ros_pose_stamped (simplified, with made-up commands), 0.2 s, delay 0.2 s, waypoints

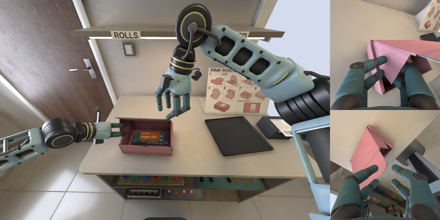R 406 -12 286, -3 20 -98, -80 -59 -9, 28, tips 18 -22 131, 19 22 131, -19 22 131, -19 -22 131. L 460 198 119, 58 -50 -65, -33 -87 37, 0, tips 19 9 132, 19 -3 125, -19 -8 129, -19 6 131. Base. Head 0 41. Camera 135 1 524, 75 0 -66, 0 -100 0
right_pose: {position: {x: 0.4057, y: -0.0120, z: 0.2856}, orientation: {x: -0.890, y: 0.444, z: 0.058, w: 0.081}}
right_gripper: {position: 0.0275}
right_thumb: {thumb_x: 0.0183, thumb_y: -0.0219, thumb_z: 0.1308}
right_index: {index_x: 0.0186, index_y: 0.0218, index_z: 0.1310}
right_middle: {middle_x: -0.0186, middle_y: 0.0220, middle_z: 0.1309}
right_ring: {ring_x: -0.0186, ring_y: -0.0217, ring_z: 0.1309}
left_pose: {position: {x: 0.4605, y: 0.1980, z: 0.1186}, orientation: {x: 0.903, y: -0.090, z: 0.344, w: 0.241}}
left_gripper: {position: 0.0000}
left_thumb: {thumb_x: 0.0185, thumb_y: 0.0086, thumb_z: 0.1315}
left_index: {index_x: 0.0186, index_y: -0.0030, index_z: 0.1248}
left_middle: {middle_x: -0.0186, middle_y: -0.0082, middle_z: 0.1288}
left_ring: {ring_x: -0.0186, ring_y: 0.0061, ring_z: 0.1310}
base: {forward: 0.0000, left: 0.0000, turn_left: 0.000}
head: {pan: 0.000, tilt: 0.720}

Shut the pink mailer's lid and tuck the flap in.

right_pose: {position: {x: 0.4156, y: 0.0780, z: 0.2556}, orientation: {x: -0.998, y: 0.056, z: 0.004, w: 0.006}}
right_gripper: {position: 0.0268}
right_thumb: {thumb_x: 0.0183, thumb_y: -0.0214, thumb_z: 0.1309}
right_index: {index_x: 0.0186, index_y: 0.0220, index_z: 0.1309}
right_middle: {middle_x: -0.0186, middle_y: 0.0215, middle_z: 0.1310}
right_ring: {ring_x: -0.0186, ring_y: -0.0223, ring_z: 0.1304}
left_pose: {position: {x: 0.4624, y: 0.1976, z: 0.1127}, orientation: {x: 0.907, y: -0.092, z: 0.333, w: 0.243}}
left_thumb: {thumb_x: 0.0187, thumb_y: -0.0094, thumb_z: 0.1227}
left_index: {index_x: 0.0186, index_y: 0.0098, index_z: 0.1203}
left_middle: {middle_x: -0.0186, middle_y: 0.0063, middle_z: 0.1214}
left_ring: {ring_x: -0.0186, ring_y: -0.0141, ring_z: 0.1185}
base: {forward: 0.0000, left: 0.0006, turn_left: 0.000}
head: {pan: 0.003, tilt: 0.721}
